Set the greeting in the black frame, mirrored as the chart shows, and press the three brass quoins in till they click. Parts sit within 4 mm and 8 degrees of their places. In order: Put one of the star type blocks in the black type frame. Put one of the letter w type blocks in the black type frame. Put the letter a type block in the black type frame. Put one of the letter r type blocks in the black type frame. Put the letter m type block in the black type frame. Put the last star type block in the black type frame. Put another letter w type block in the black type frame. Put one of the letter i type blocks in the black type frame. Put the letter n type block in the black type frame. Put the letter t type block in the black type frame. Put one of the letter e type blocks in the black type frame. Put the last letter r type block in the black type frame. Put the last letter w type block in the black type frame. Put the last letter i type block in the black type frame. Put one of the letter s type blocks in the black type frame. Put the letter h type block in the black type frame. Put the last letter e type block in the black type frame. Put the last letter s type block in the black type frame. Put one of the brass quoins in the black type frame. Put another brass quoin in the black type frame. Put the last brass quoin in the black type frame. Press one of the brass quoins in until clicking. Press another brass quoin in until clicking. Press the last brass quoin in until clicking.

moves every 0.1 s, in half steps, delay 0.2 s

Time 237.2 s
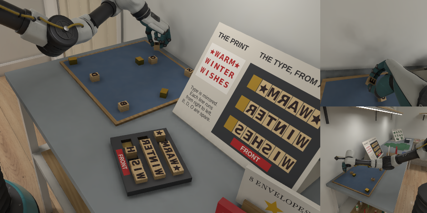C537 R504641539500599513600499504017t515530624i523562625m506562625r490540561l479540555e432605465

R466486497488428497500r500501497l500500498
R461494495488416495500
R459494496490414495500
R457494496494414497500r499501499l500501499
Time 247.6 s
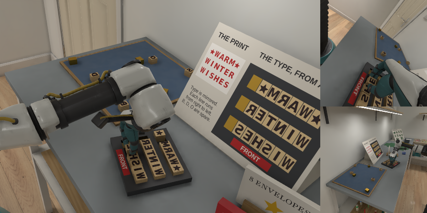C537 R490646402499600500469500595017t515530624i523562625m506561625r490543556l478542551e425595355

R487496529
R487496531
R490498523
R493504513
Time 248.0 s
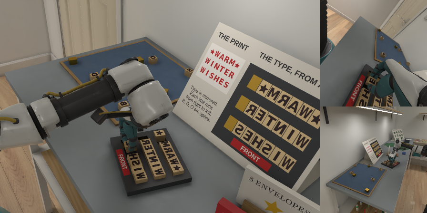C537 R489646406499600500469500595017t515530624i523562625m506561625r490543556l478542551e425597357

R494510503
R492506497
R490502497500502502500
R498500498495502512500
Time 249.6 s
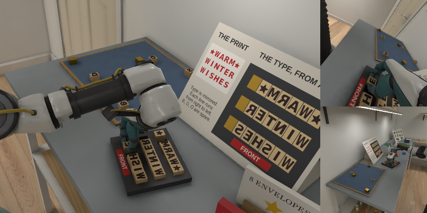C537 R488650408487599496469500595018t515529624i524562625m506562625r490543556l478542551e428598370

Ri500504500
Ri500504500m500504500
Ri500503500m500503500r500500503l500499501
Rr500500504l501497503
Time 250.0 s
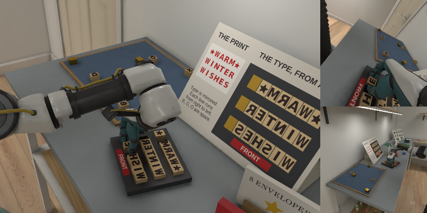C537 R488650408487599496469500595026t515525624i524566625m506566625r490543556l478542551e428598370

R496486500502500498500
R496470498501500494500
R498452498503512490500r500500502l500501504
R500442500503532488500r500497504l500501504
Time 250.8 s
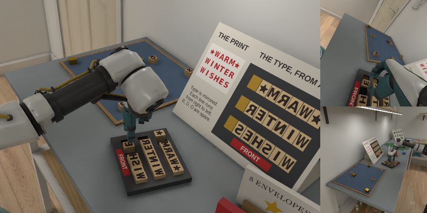C537 R489639408497600498504502600028t515525624i524568625m506568625r490541563l478539558e423591346

R505496514502572496500
R507496511502570498500l501500501
R507496509500570498500
R507498509500574500500r500500501
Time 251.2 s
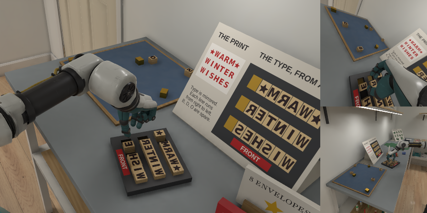C537 R491638410500600500554501584028t515525624i524568625m506568625r490541565l478539559e420583335

R507498511500582500500
R509498511500588500500
R509496511500590498500
R507498509500578500500
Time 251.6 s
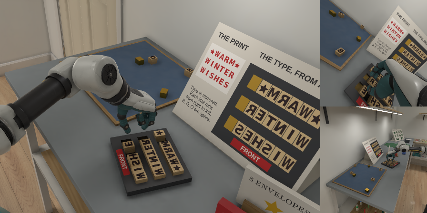C537 R493638412499600500591500542028t515525624i524568625m506568625r490541566l479539560e415602344

R503498508498558500500
R500498504498534500500
R498498502498516500500
hold
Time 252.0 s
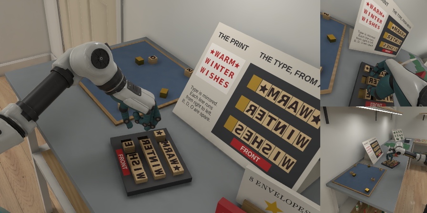C537 R494638414500600500600500501028t515525624i524568625m506568625r490541566l479539560e412615362

hold
hold
B501498507
B502495518
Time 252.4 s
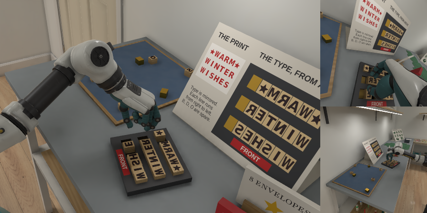C537 R494638414500600500600500499028t515525624i524568625m506568625r490541566l479539560e412616363

B504492531
B506490543
B508487554
B509485563
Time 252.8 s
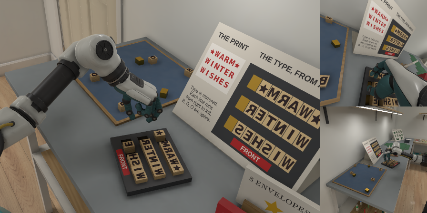C537 R496638428500600500600500507028t515525624i524568625m506568625r490541566l479539560e419616371

B510483569
B511482575
B512482577
B511482576
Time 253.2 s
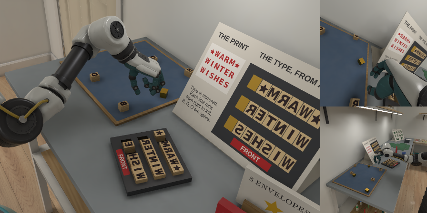C537 R496638463500600500596500527028t515525624i524568625m506568625r490541566l479539560e432616391

B511483574
B510484569
B509486561
B507487551
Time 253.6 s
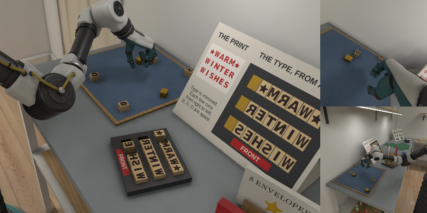C537 R488638500500600500588500548028t515525624i524568625m506568625r490541566l479539560e441616416

B506490541
B504493530
B502496516
hold
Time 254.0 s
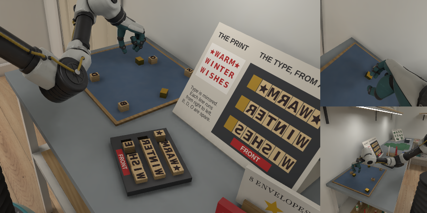C537 R480638521500600500581500559028t515525624i524568625m506568625r490541566l479539560e444616431

hold
hold
hold
hold
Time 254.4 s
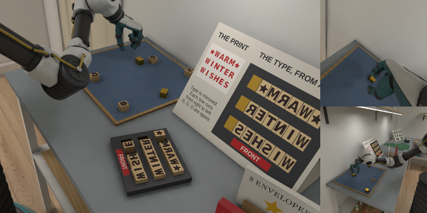C537 R479638521500600500580500560028t515525624i524568625m506568625r490541566l479539560e444616432

hold
hold
hold
R511496493504518502500t500496500i500504500m500504500
R527496488506536503500
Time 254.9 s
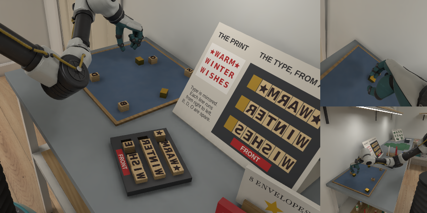C537 R479638522500600500580500560028t515525624i524568625m506568625r490541566l479539560e444616432

R550496480510552505500
R566496474517562507500
R575496467518566504500
R577496465520564502500
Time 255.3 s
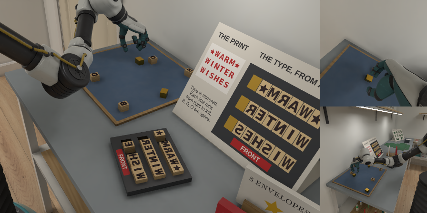C537 R487638519498600506594500535036t514521624i524572625m506572625r490541566l479539560e447614432

R579496465522562500500
R581496465522562498500
R581496467522560494500
R581496467521558492500
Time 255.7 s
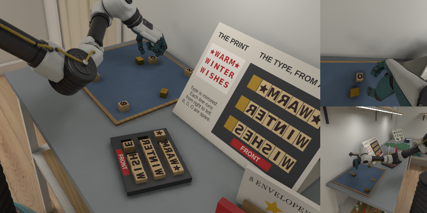C537 R504638513502598521599500490036t514521624i524572625m506572625r490541566l479539560e451609430

R579498467521556490500
R579498467519554490500
R566498472515546489500
R550498480511536491500
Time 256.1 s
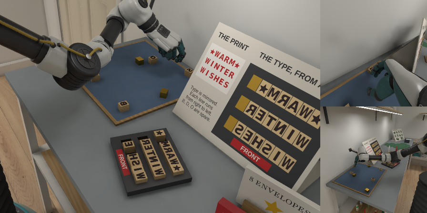C537 R522638507518593532587500450036t514521624i524572625m506572625r490541566l479539560e452607434

R529496487507522493500
R511494493504510496500
R502496496
hold
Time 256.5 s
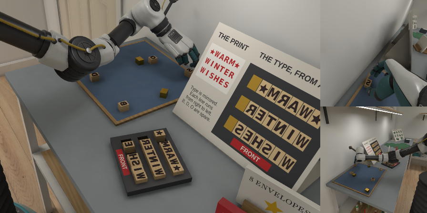C537 R532638503530589533573500432036t514521624i524572625m506572625r490541566l479539560e451606439

hold
hold
R504516502500502500500
R508536505
R507544505
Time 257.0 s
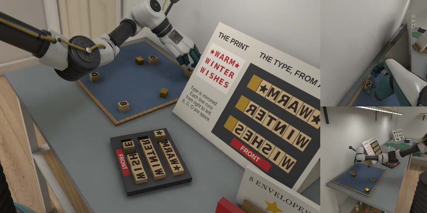C537 R533638503531589533573500432036t514521624i524572625m506572625r490541566l479539560e451606440

R502536502
R500528498
R498518496
R496508496
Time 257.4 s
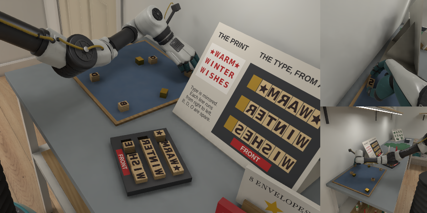C537 R535648504531589533572500431036t514521624i524572625m506572625r490541566l479539560e447607444

R496502498
R498498498
hold
hold
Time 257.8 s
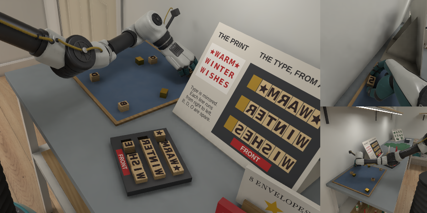C537 R534650504531589533572500431036t514521624i524572625m506572625r490541566l479539560e447608445

hold
hold
R498494496
hold
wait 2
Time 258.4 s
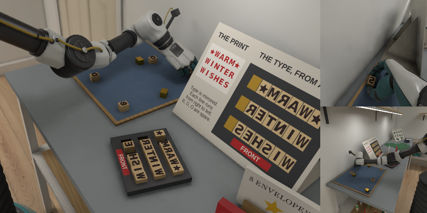C537 R535650504531589533572500431036t514521624i524572625m506572625r490541566l479539560e447608444

Rt501504500i500496500m500495500
hold
Rt500504500i500496500
Rt500503500i500496500m500495500
Rt500503500i500496500m500495500
Ri500496500m500495500
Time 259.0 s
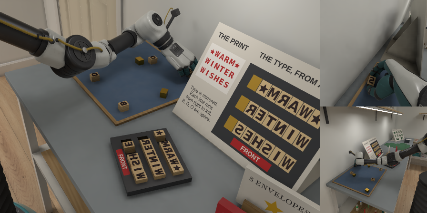C537 R535650504531589533572500431028t515525624i524568625m506567625r490541566l479539560e447608444

Rt500498500i500495500m500501500
Rt500502500i500499500m500498499
Rt501509498i500498499m500496498r500500498l500500498
Rt501515497i499496499m500493498r500500497l500500497
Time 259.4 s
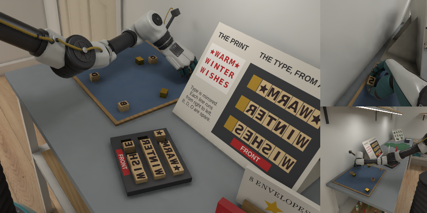C537 R535650504531589533572500431026t515524624i524564626m506565626r490541566l479539560e447608444

R498490498t501515496i499494498l501500497
R498480498i499493498m499492498r500500497l501500497
R490474499500502500500t501514497m499492497r500500497
R478476500500506500500l500500498
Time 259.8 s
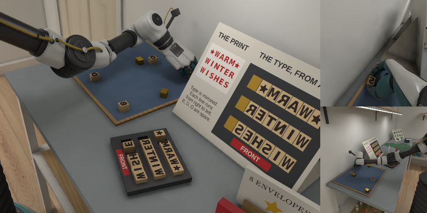C537 R535650504531589533573500431023t515527624i524564625m507564625r490541563l479539557e447608444

R464480505500512500500r500500497l500500498
R451486510500518500500
R445494515500522500500r500501497l500501498
R447500515500522500500
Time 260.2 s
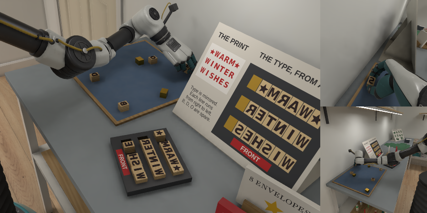C537 R530646505533589531568500427023t515526624i524564625m506564625r490540560l479539554e446609445

R459504510500516500500
R472508502500510500500r500501498l500501498
R486506499
R494502499500502500500
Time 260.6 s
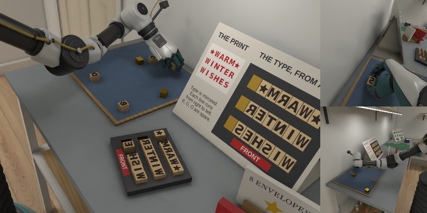C537 R520647508537589526558500419023t515526624i524564625m506564625r490541558l479540553e440611450

Rr499501499l500501499
hold
hold
R498502498
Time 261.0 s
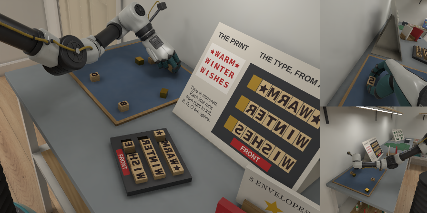C537 R520648508537589526557500418023t515526624i524564625m506564625r490542556l478542551e440611451

R498508498
R498508498
R498504498
hold
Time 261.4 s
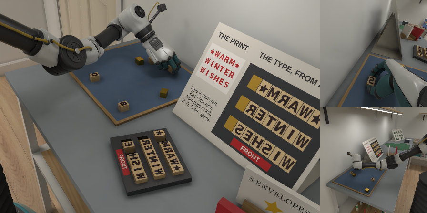C537 R519650508537589526557500418023t515526624i524564625m506564625r490543556l478542551e439611451

hold
hold
hold
R498498498
hold
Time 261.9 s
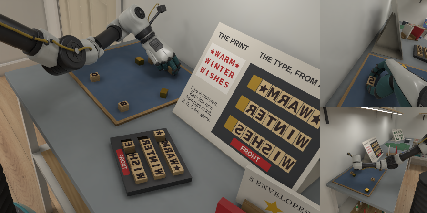C537 R520650508537589526557500418023t515526624i524564625m506564625r490543556l478542551e439611451

hold
Rt500507498i499497499m500496499
Rt499500500i500499500m500499500
Rt500498500i500502500m500502500
R498498498t500496500i500504500m500504500
Rt500495500i500507500m500508500r500499502l500499501
Ri500506500m500508500r501497503l501497503
Rt500499500m500507500r500498506l500499504
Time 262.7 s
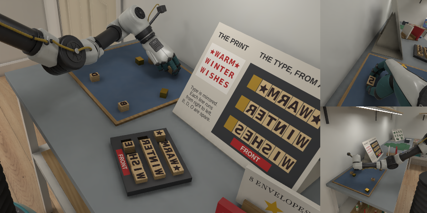C537 R519651508537589526557500418028t515523624i524567625m506566625r490543556l478542551e439611451

Rt500501500m500505500r500499504l501498504
R500488496m500501500r500500503l501499506
R498472496m500499500r500500502
R498460498m500498500r500500502l500501503
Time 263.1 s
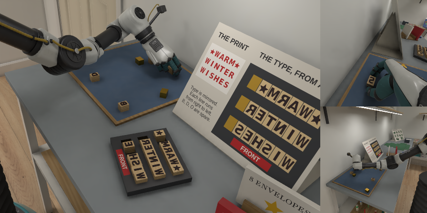C537 R519651508537589526557500418037t515521624i524572625m506574625r490540561l478539555e439611451

R498456498m500498500r500500502l500500501
R498466498500492500500r500500502l500500501
R500478496498480502500r500500502
R501490494494464505500r500500502
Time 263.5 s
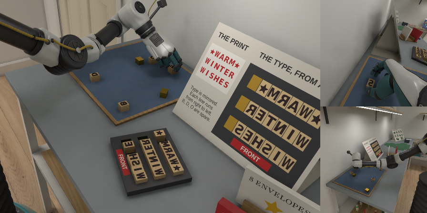C537 R520644508537589526557500418036t515521624i524572625m506572625r490540564l478539559e441610450

R504492496493452507500
R506492495489444509500
R506490495487442509500
R504490496487442507500
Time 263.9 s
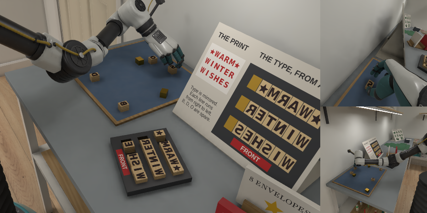C537 R520642508526592531577499437036t515521624i524572625m506572625r490540566l479539560e448611438

R502490498485442507500
R502490498482440506500
R504490500482440504500
R504492500482440502500
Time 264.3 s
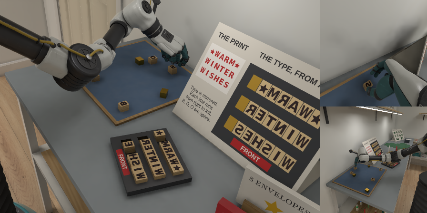C537 R520641507508596527597499474036t515521624i524572625m506572625r490540566l479539560e455605427

R502492500482440500500
R500492498480438496500
R500490500479438494500
R500490500481444494500
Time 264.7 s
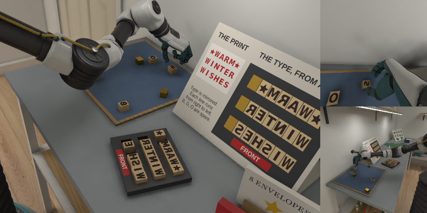C537 R521641507498599515598500517036t515521624i524572625m506572625r490540566l479539560e461598421

R500492500485454493500
R498496498490468495500
R498496498496482496500
R498496496498492498500
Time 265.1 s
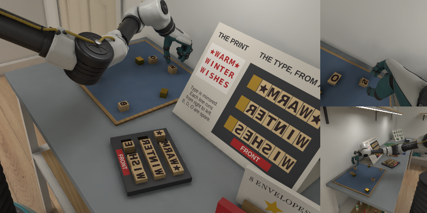C537 R521640507499600502585500552036t515521624i524572625m506572625r490540566l479539560e463594420

hold
R498494498
hold
hold
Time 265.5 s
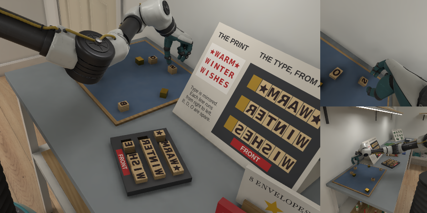C537 R522640506500600500582500557036t515521624i524572625m506572625r490540566l479539560e463594420

R493512507502504500500t500501500i500499500
R487528515502506500500t500505499i500498500m500498500r500500499l500500499
R487540515500506500500t500503500i500497500m500497500r500501500l501500500
R493536507t500505499l500500499
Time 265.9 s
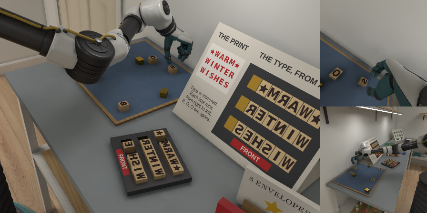C537 R521642507500600501583500556035t515522624i524571625m506572625r490540566l479539560e461598422

R496524500t500501500r500500501l501500500
R498510498t500504499i500498499m500498499r500499500
Rt500498500i500501500m500501500
Rt500503500i500498500m500498500r500500499
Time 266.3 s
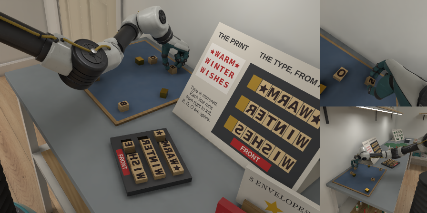C537 R520649509500600500584500554028t515526624i524569625m506569625r490540566l479539559e458602425

Rt500508498i499496499m500496499r500500497l500500498
Rt501512497i499493499m500493498l500500497
Rt500496501i500502501m500501501r500500501l500500501
Rt500492502m500503501l500500502
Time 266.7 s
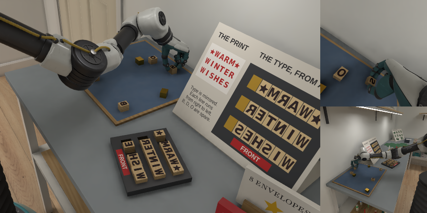C537 R520649509500600500584500554020t515531623i523566624m506566624r490540564l479539558e458603425

Rt499491502i501504501m500504501r500500502l500500502
Rt500496501i500501500m500502500
Rt500506500i500494500m500495500
Rm500495500
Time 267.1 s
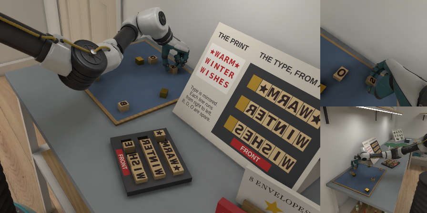C537 R520649509500600500584500554030t515524625i524569626m506569625r490540566l479539559e458603425

Rt500507500i500494500m500495500
Rt500505500i500493500m500495500
Rt500499500i500498500m500497500
Rt500506498i499496498m500498499
